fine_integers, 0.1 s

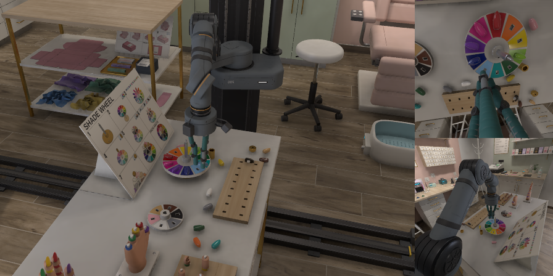R 599 -145 82, -1 1 -100, -92 -38 0, 19. Base. Camera 1769 -139 985, -82 1 -57, 1 100 1
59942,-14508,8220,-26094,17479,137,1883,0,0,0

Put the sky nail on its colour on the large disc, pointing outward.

59387,-15307,8205,-21413,23026,6,46,3,-18,-1
